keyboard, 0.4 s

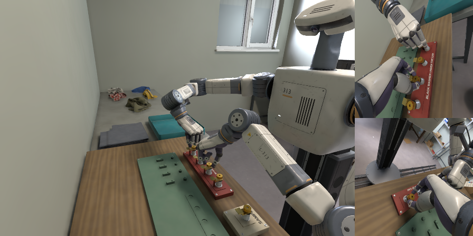R 74 392 708, 0 100 0, 84 0 -54, 9, tips 15 30 125, 15 64 125, 6 44 74, -10 40 66, -21 39 59. L 121 391 577, 0 100 0, 84 0 -55, 9, tips 15 -31 125, 16 -65 125, 6 -44 74, -10 -40 66, -22 -39 60. Base. Camera 457, 0 35 94, 100 0 0

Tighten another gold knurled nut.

R> a1 e34 x9 thumb 0 6 -2 index 1 -7 -1 ring 0 1 -1 little 0 0 -1 L> d1 e34 x9 thumb 0 -4 -1 index 0 4 0
